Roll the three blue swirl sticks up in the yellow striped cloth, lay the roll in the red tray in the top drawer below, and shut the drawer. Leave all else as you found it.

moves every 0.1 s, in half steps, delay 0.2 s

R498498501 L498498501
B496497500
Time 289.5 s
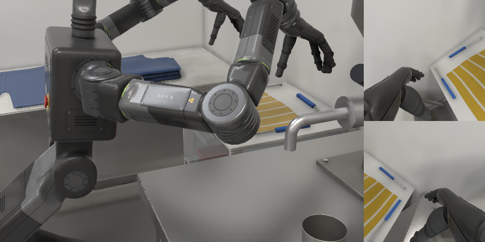C524 R569582511500600500595500532096t515488623i521606624m504606625r487607622l472604602e520582447 L534586609500600500405500467096t515512623i521394624m504394625r487393622l472396602e464566659

B485490501
B474484503
B471482503
B478486502
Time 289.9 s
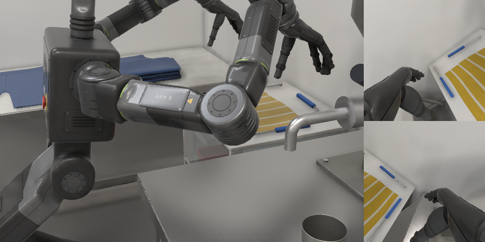C524 R565582507499600500595501533096t515488623i521606624m504606625r487607622l472604602e516582442 L530587605500600499406499467096t515512623i521394624m504394625r487393622l472396602e459566654

hold
hold
hold
hold
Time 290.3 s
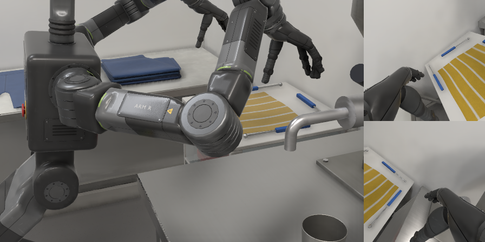C524 R560582501500600500594500533096t515488623i521606624m504606625r487607622l472604602e512582438 L524586598500600500406500467096t515512623i521394624m504394625r487393622l472396602e455566649

hold
hold
R495496497
hold
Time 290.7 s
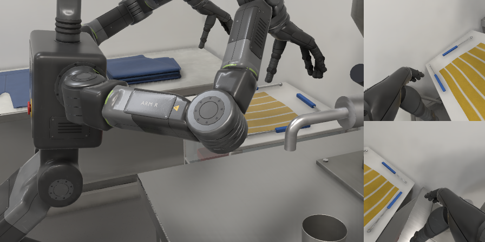C524 R560582501500600500594500533096t515488623i521606624m504606625r487607622l472604602e512582437 L525586599500600500406500467096t515512623i521394624m504394625r487393622l472396602e455566649

hold
hold
R498506508500514500500t500501500i500499500m500499500r500499500l500499500 L505506503500514500500t500499500i500501500m500501500r500501500l500501500
R501518515502528499500t500506501i500494501m500493500r500493500l500495503 L514516503498530500500t500494501i500506501m500507500r500507500l500505503
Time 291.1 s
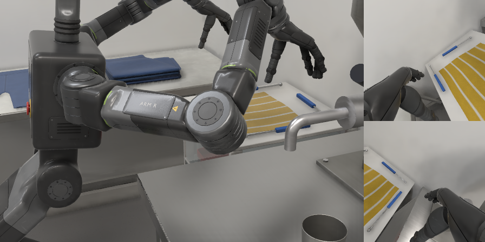C524 R561582502500600500594500533096t515488623i521606624m504606625r487607622l472604602e512582438 L525587599500600500406500467096t515512623i521394624m504394625r487393622l472396602e455566649

R502530525502540499500t500511501i500489501m500488500r500488500l500492504e509494514 L525526508498544501500t500489501i500511501m500512500r500512500l500508504
R503536530502548499500t500515501i500486501m500488500r500488500e508480516 L530530511498552501500t500485501i500514501m500512500r500512500
R505536530500552498500t500513500i500488500m500488500r500488500l501493503e509470521 L533532510498556500500t500487500i500512500m500512500r500512500l501507503
R505536530502552499500t500512500i500489500m500488500r500488500l501493503e513470530 L531532509496558499500t500488500i500511500m500512500r500512500l501507503
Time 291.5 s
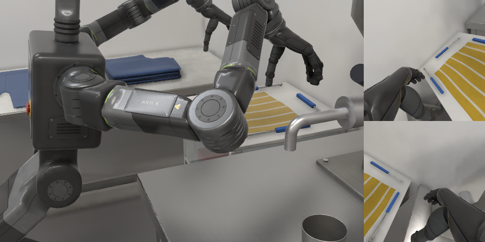C524 R562588506500600502600500507079t515499624i521594626m504595625r488595622l472597606e513581440 L530591600499600499400498494080t515500624i521406626m504405625r488405622l472403606e454572651

R503536530502552499500t500513500i500489500m500488500r500488500l500489502e516472537 L531534509496558499500t500487500i500511500m500512500r500512500l500511502
R503538530502554499500t500512500i500489500m500488500r500488500l500486501e518470545 L533534510496556501500t500488500i500511500m500512500r500512500l500514501
R505538530502554499500t500504500i500499500m500499500r500495500l500492500e517466549 L533532508498556500500t500497500i500501500m500501500r500505500l500508500
R505538530502554499500t501513498i500494499m500497499r500495500l500494500e516470551 L533532508498558500500t501487498i500506499m500503499r500505500l500506500
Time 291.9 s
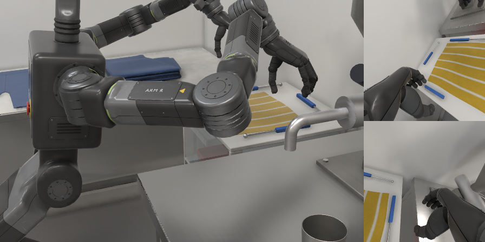C524 R563596512502600502595499470048t515515624i521579626m504580625r488580622l473583609e516575447 L537599602497600498406498535049t515485624i521421626m504420625r488420622l473417609e455579652

R505538530502554499500t500501500i500496500m500496500e517470560 L534534506498558500500t500499500i500504500m500504500
R503538530502554499500t500505500i500495500m500496500r500498500e514472561 L533534508498558500500t500495500i500505500m500504500
R505538530502552499500t501515497i500490498m500493499e513472567 L533532508498558500500t501485497i500510498m500507499
R506538528502552499500t500498500i500501500m500499500e512478571 L531532507498556501500t500499500i500501500m500501500
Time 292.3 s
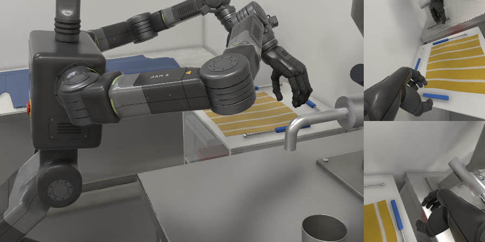C524 R565605518504600503577499436038t515521624i521574625m504575625r488575622l472577609e519568459 L545606604496600497428499569039t515479624i521426625m504425625r488425622l473423609e462584646

R504534526502550499500e508480568 L531530507498554501500t499507501i500497501
R503530523502544499500i500505501e504480561 L527528507498550500500i500494501
R501526521502536499500e501482554 L522524503500542498500
R502518517500528498500e499488545 L516516504500532498500
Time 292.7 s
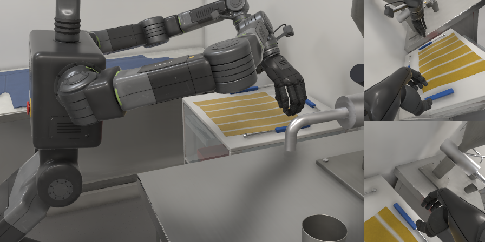C524 R566613525506600503547500412039t515520624i521574625m504574625r488575622l472577609e521564472 L552614606493600497463500593039t515480625i521426626m504426625r488425622l473423609e474584633

R500508508500516498500e501496529 L508506502500518500500
Re500498510
R496500499500502500500
hold
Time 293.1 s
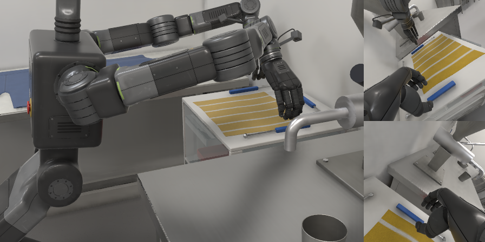C524 R567615526507600503538500408039t515519624i521574625m504574625r488575622l472577609e521562477 L554616606493600497474501596040t515481625i521425625m504426625r488425622l473423609e480581622

hold
hold
hold
R496496499 L492496498
hold
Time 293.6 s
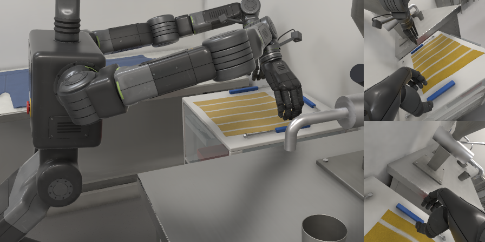C524 R567615526507600502538500407039t515519624i521574625m504574625r488575622l472577609e521562478 L554615606493600498473500596040t515481625i521425625m504426625r488425622l473423609e480581622

hold
R498496500 L496496499
hold
hold
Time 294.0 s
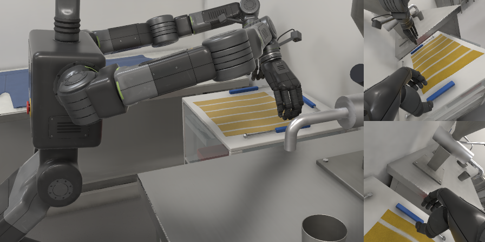C524 R566615526507600502538500407039t515519624i521574625m504574625r488575622l472577609e521562477 L554615606493600498473500596040t515481625i521425625m504426625r488425622l473423609e479581623

R491512496t500504500i500496500m500496500r500495500l500496500e499498496 L490514498t500494500i500505500m500504500r500505500l500504500
R483528492t500505500i500495500m500495500l500495500e497490495 L486530499m500505500l500505500
R481538491500498500500i500495500m500495500r500495500l500495500e497488495 L484538498t500494500i500505500m500505500r500505500l500505500
R481534493t500504500i500495500m500495500r500495500l500495500e499490498 L486534499500502498500t500495500i500505500m500505500r500505500l500505500
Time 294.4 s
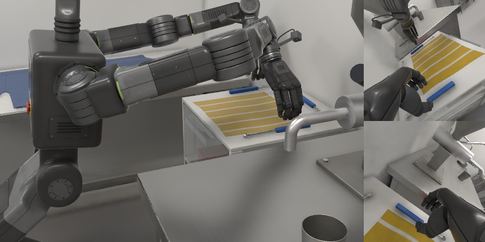C524 R566617526507600502538500407035t515521624i521572625m504572625r488572622l472575609e521561477 L553617606493600498473500596035t515478625i521428625m504428625r488428622l472425609e478584626

R487532495t500503500i500495500m500495500r500495500l500495500e500502500 L490534498t500495500i500505500m500505500r500505500l500505500
R494526499t500503500i500495500m500495500r500495500l500495500e503508505 L496526499500500500500t500495500i500505500m500505500r500505500l500505500
R498518500t500503500i500495500m500495500r500495500l500495500 L498516500t500495500i500505500m500505500r500505500l500505500
R502508500t500504500i500495500m500495500r500495500l500495500 L500508500t500495500i500505500m500505500r500505500l500505500
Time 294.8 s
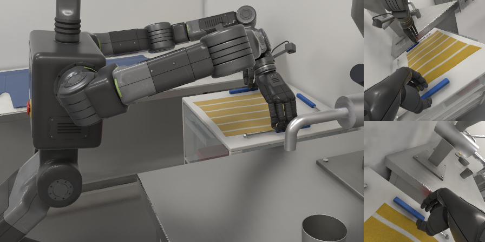C524 R563624524507600503538500408024t515526624i521565625m504566625r488566622l472568609e520560476 L551624606494600498474500597022t515471625i521434625m504435625r488434622l472432609e476589629

R504498501t500504500i500495500m500495500r500494500l500495500 L502500500t500495500i500505500m500505500r500505500l500505500
Rt499504500i500495500m500495500r500494500l500495500 L502496500t500495500i500506500m500505500r500505500l500505500
R502498500t499504500i500494500m500495500r500494500l500494500 L502496500t500500499i500501500m500505500r500505500l500505500
R504496501t500499500i500498500m500495500r500494500l500494500 L502494500t500495498i500503499m500501499r500505500l500505500
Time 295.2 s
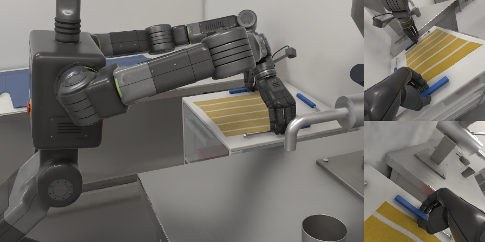C524 R564626525507600502539500408014t516530624i521559626m504559625r488559622l472562609e521561477 L552626606493600498474500597012t515467625i521440626m504440625r488441622l472438609e477589628

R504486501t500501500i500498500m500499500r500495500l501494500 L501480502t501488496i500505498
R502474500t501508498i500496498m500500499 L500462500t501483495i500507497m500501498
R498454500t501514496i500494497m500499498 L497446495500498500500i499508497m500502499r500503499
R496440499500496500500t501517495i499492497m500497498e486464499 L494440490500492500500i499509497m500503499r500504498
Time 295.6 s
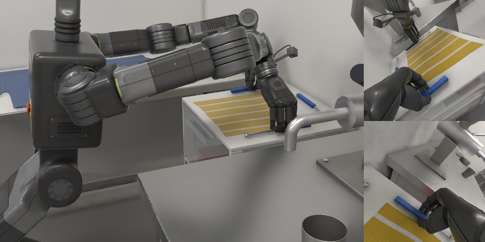C524 R565625525507600502539500408012t515530625i521557626m504556626r488552622l472554609e520560477 L553624606493600498474500597010t515466624i521440626m504441625r487444622l472444609e478586626

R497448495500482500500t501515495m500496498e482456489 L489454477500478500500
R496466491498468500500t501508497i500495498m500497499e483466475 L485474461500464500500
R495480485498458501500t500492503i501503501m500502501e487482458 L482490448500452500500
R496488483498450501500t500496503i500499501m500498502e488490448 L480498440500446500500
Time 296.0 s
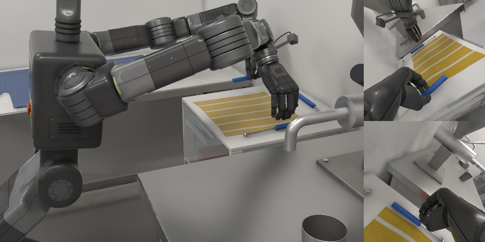C524 R565615524506600503546500411000t515542621i520552624m504554624r488551622l473553609e517552474 L552614603493600498464500593009t516465624i521440626m504442625r487445622l472444609e474586632

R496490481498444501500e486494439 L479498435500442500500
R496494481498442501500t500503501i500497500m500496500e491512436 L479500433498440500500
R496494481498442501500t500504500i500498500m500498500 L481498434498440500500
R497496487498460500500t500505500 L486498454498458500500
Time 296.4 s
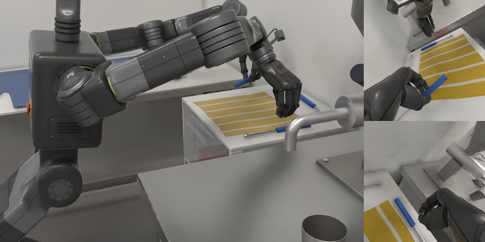C524 R564613520504600503578499438000t515538624i521552625m504551625r488551622l473553609e515551462 L548614589495600496427499569009t516465624i521440626m504442625r487446622l472444609e468588641

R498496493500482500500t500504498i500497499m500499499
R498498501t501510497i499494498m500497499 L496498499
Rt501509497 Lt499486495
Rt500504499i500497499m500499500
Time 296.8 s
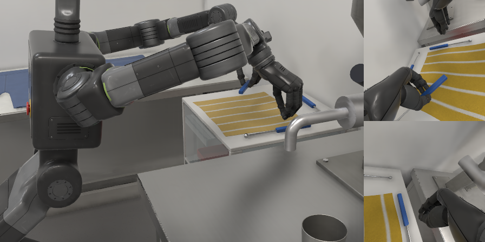C524 R564613518503600503588499453000t515541624i521551626m504550625r488551622l473553609e513553455 L547614583496600494416500554009t516465624i521440626m504442625r487446622l472444609e467588642

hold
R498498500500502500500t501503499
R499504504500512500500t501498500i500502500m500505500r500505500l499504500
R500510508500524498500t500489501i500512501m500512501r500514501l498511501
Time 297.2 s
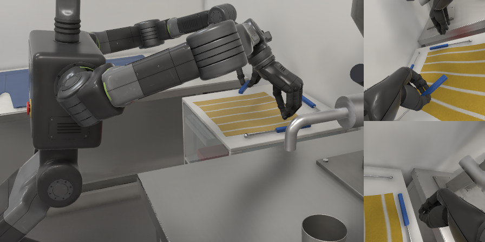C524 R564613519503600503587499451000t515541624i521551626m504550625r488551622l473553609e513553455 L547614583496600494416500554009t516465624i521440626m504442625r487446622l472444609e467588642

R501516513502536499500t500483501i500515501m500516501r500516500l500516500
R501518515502544499500t500485500i500515499m500511499r500510499l501514500
R500520516502548499500m500510499r500507499l501509499
R500520516502548499500m500506500
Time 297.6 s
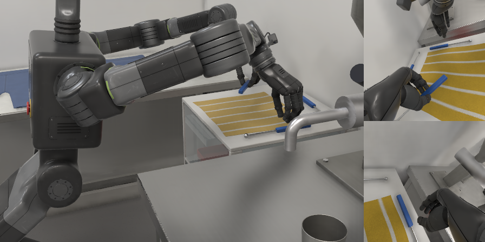C524 R564616521504600503575499433023t515527625i521566626m504564625r488567622l472569610e516554463 L547614583496600494416500554009t516465624i521440626m504442625r487446622l472444609e467588642

R500520516502544499500r500503500
R501518515500540500500
R502514511500534500500 Lt498486495r501503499
R500510508500526498500
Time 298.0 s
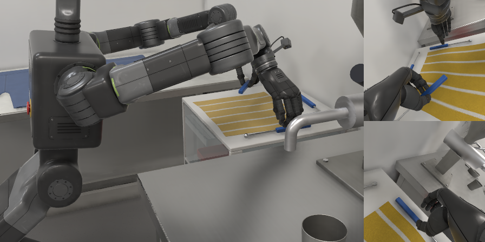C524 R565621524506600503550500413031t515523624i521570625m504570625r487571621l472573609e519557474 L547614583496600494416500555009t516465624i521440626m504442625r487446622l472444609e467588642

R499504504500516498500
hold
hold
hold
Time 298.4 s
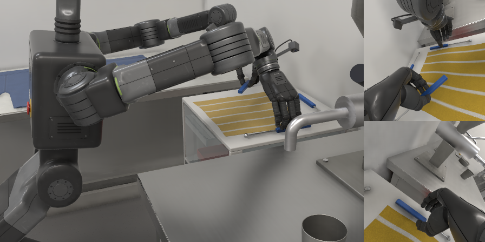C524 R565622525507600502538500407031t515523624i521570625m504570625r487571621l472573609e520559478 L547614583496600494416500555009t515465624i521440626m504442625r487445622l472444609e467588642

R492508498t500505500i500497500m500495500r500495500l500495500
R487518495500498500500
R485522494t500505500i500497500m500495500r500495500l500495500
R487520493t500504500i500497500m500495500r500495500l500495500
R493512496t500504500i500497500m500495500r500495500l500495500
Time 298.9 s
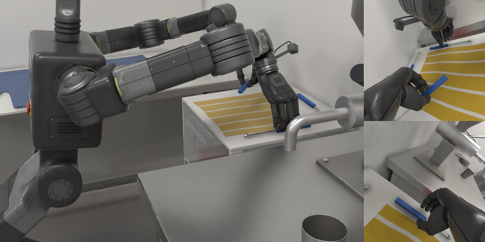C524 R564625525507600502539500408023t515528624i521567625m504565625r487566621l472568609e520560477 L547614583496600494416500554009t515465624i521440626m504442625r487445622l472444609e467588642

R498504500t500504500i500497500m500495500r500495500l500495500
R501502502t500504500i500497500m500495500r500495500l500495500
R503502503t500504500i500497500m500495500r500495500l500495500
R504502501t500499500i500496500m501500500r500495500l500495500
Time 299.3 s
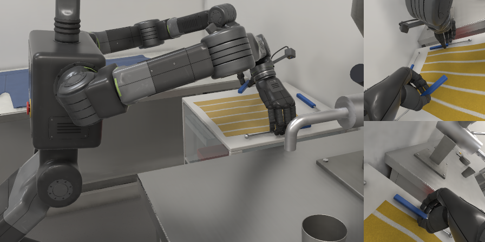C524 R563627524507600502539500408014t515532624i521564625m504560625r487560622l472562609e521560476 L546614583496600494416500554009t515465624i521440626m504442625r487445622l472444609e467588642

R504502501t500499500m500501500r500495500l501495500
R504502501i500496500r500495500l501495500
R504502501t500503499i499500500m500499500r500500499l501500500
R504502501t501509498i499498499m500498499r500501500l500502500
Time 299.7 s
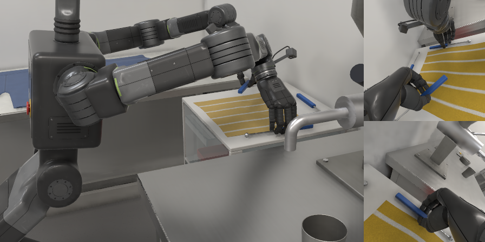C524 R564627525507600502539500408012t515532624i521560625m504559625r487553622l473555609e521561477 L547614583496600494416500555009t515465624i521440626m504442625r487445622l472444609e467588642

R503498503t502515496i500495498m500496499l500502500
R502490500t502515496i500494498
R500478500i500493498
R498456500m501495498l500499500
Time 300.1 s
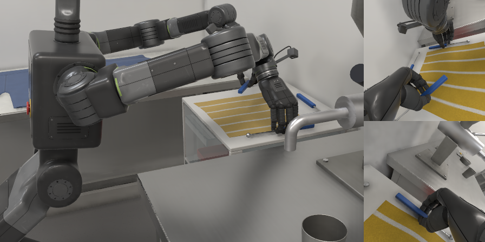C524 R565627525507600502539500408009t515535624i521560625m504558625r487554622l473556609e521561478 L547614583496600494416500555009t515465624i521440626m504442625r487445622l472444609e467588642

R496440499500496500500t501513496
R496446493500482500500e486466482
R497462489500466502500e487474468
R496480483498454501500
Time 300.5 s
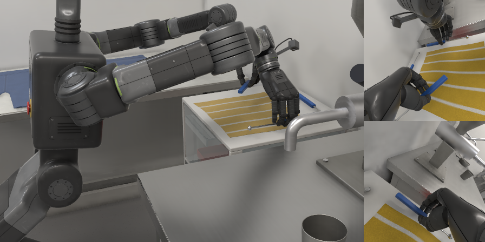C524 R565618525507600503541500409009t515535624i521561625m504559626r487554622l473555609e519555476 L547614583496600494416500555009t515465624i521440626m504442625r487445622l472444609e467588642

R496486483498448501500
R494490480498446501500
R494492480498442500500 Lt497486496i500510497m500501500r501504498
R494494480498442500500
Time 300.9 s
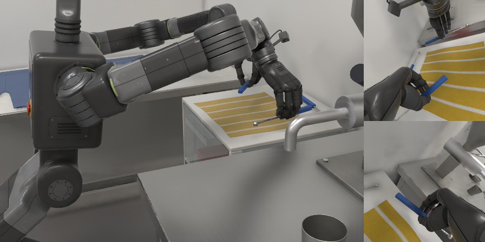C524 R565614521504600503572499431009t515535624i521561625m504559626r487554622l473555609e516553464 L547614583496600494416500555009t515465624i521440626m504442625r487445622l472444609e467588642

R496494481498440501500 L497498495500496500500
R496494483498442501500 L492498471498478500500
R494494482498442501500e477514435 L487498443498458500500
R494494480498442501500e474512438 L481498425498446501500
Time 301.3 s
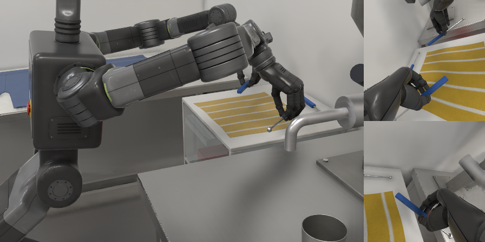C524 R564613518502600503592499462009t515536624i521561625m504559626r487554622l473555609e512555450 L546614582496600494415500552010t514466625i521441626m504442625r488445622l472444609e467587642

R494494480498442501500 L480498421498442501500
R494494482498444500500 L481500424496442501500
R495494485498448500500 L484498430496446499500t499485495i499508497r500504498
R497494487498456500500 L485498443498456500500
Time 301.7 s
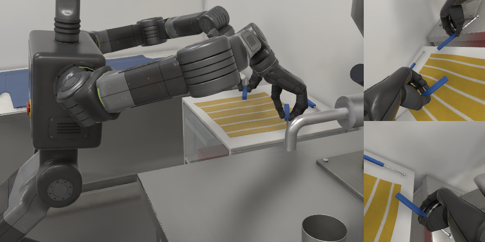C524 R563613514501600501600499502009t515536624i521561625m504559626r487554622l473555609e507559438 L543614567499600491401500517010t514466625i521441626m504442625r488445622l472444609e472583635

R496496491498466501500 L488498456498468500500
R497496495500482500500 L491498477498482500500
R496496499500494500500
hold
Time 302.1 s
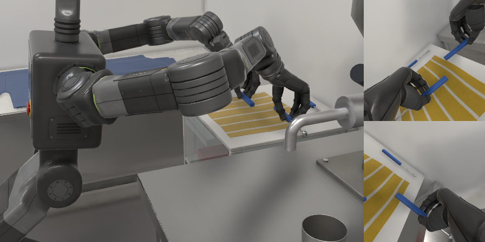C524 R563612511500600500595500530009t515536624i521561625m504559626r487554622l473555609e504562432 L541614556502599489401501489010t514466625i521441626m504442625r487445621l472444609e477581627

R497496503500500500500
hold
L498496500
hold
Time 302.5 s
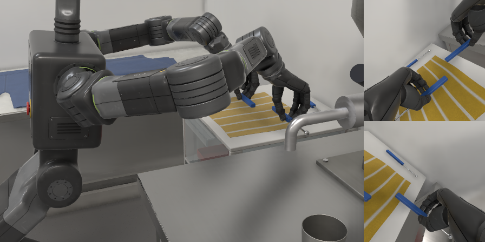C524 R563612511500600500595500531009t515536624i521561625m504559626r487554622l473555609e504562432 L541614555502599489401501488010t514466625i521441626m504442625r487445621l472444609e477581627

R496498501
L498498501
hold
hold
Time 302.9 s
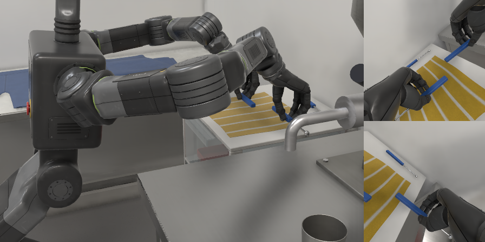C524 R563612511500600500595500531009t515536624i521561625m504559626r487554622l473555609e504562432 L541614555502599489401501488010t514466625i521441626m504442625r487445621l472444609e477581627

L500514498502492500500
L503530495504484501500
L506544491506480501500
L508546494508480502500e516510469
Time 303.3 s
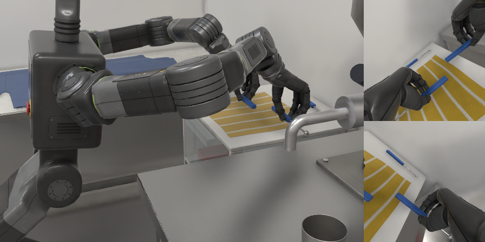C524 R563612511500600500595500531009t515536624i521561625m504559626r487554622l473555609e504562432 L542619554502600491402500481010t514466625i521441626m504442625r487445621l472444609e479582625

L505538497506486501500e512506476
L500520500
R497496503 L498506501
hold
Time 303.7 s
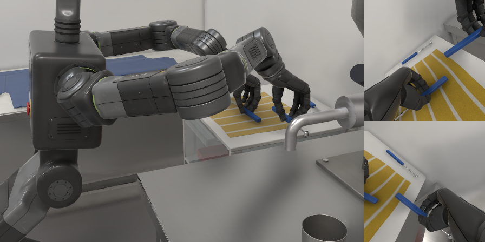C524 R563612511500600500595500531009t515536624i521561625m504559626r487554622l473555609e504562432 L543626554502600494404500473010t514466625i521441626m504442625r487445621l472444609e481584620

hold
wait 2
Lt500485495m500502499r501503499
L498498501
hold
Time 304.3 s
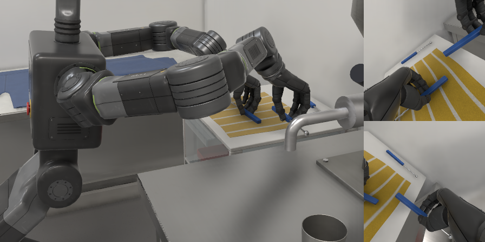C524 R563612511500600500595500531009t515536624i521561625m504559626r487554622l473555609e504562432 L543626554502600494404500473010t514466625i521441626m504442625r487445621l472444609e481584620

hold
L498496501t500493498i500505499m500501500r500502499
Rt502513496 L498492501t500501500i500501500m500501500r499500500
L498488501i500499500m500499500r500499500l500499500
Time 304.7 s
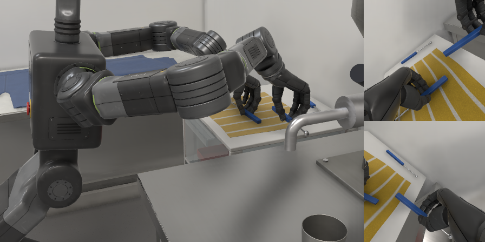C524 R563612511500600500595500531009t515536624i521561625m504559626r487554622l473555609e504562432 L543626554502600494404500473010t515466625i521440626m504442625r487445622l472444609e481585620

L498484501t500501500i500498500m500498500r500498500l500498500
L497464503t500501500i500497500m500497500r501497500l500497500
R497498505500500502500 L494444509t500502500i500497500m500497500r500497500l500496500
R491500531498498508500 L484446533t500508500i500493500m500492500r500492500l498488500
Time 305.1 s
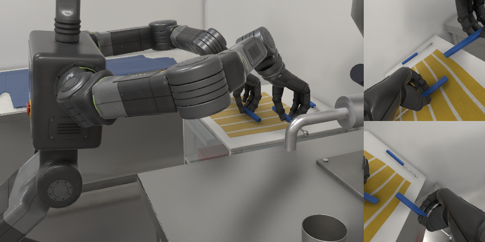C524 R563612511500600500595500531009t516536624i521561625m504559626r487554622l473555609e504562432 L543622554502600494404500473014t515468625i521438626m504440625r487443622l472442609e481583620

R485502562498494516500 L471462559502502500500t500512499i500488499m500487500r500487500l500488500
R481506586498494524500e540476575 L461478583504502501500i500491499l499486500e461492567
R481506594498494526500 L455488594i500495500r500491500l501491500e451494575
R481506594498494526500 L452492597504502501500r500495500l501495500e442498581
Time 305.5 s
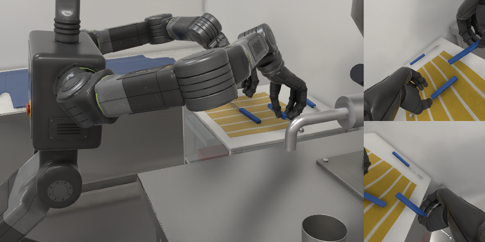C524 R560613522489599499593510534009t516536624i521561625m504559626r487554622l473555609e509559442 L538614564502600495404501474036t515479624i521427625m504428625r488430622l471428609e476579630

R480508592498492526500 L452494597e436502577
R480508592498492526500 L454494596503502503500e434504570
R480508592498492526500 L454494596e428504567
R480508590498494524500 L456494590504500501500
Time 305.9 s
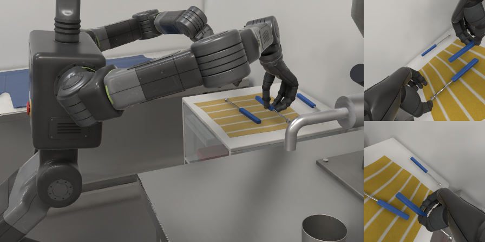C524 R556615541470595496588529538009t516536624i521561625m504559626r487554622l473555609e517557460 L529613585501600497403501475040t515480624i521426626m504426625r488425622l472423609e462579646

R480508582499494522500 L458492582504500501500
R484504566500496518500 L466494566
R488504549501496515500 L473496551501502502500
R494502525500498508500 L485496527
